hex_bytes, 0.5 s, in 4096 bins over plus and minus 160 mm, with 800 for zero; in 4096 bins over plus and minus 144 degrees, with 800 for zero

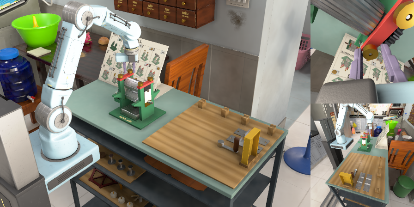R -131 743 1552, 1 100 0, -100 0 -7, 32. Base. Camera 955, -1 52 86, 100 3 0

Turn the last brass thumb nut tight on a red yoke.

7588617FC8017FE4A98FA800800800
